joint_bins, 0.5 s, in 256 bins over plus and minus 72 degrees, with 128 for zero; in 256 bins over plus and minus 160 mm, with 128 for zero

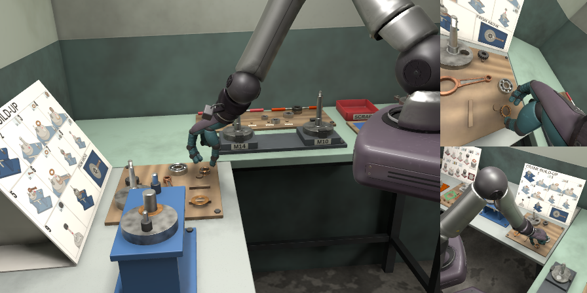R joints 14 46 24 115 48 -24 -50, 546 52 40, 0 0 -100, 100 -7 0, 33, tips 15 23 124, 24 71 125, 6 71 125, -10 40 66, -21 39 60. Torso joints 710. Base. Camera -17 837 491, 50 -77 -40, -84 -53 -4

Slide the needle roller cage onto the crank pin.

128 131 129 127 126 125 129 87 128 128 128 128 128 128 128 128 128 128 128 128 128 128 128 128 128 128 128
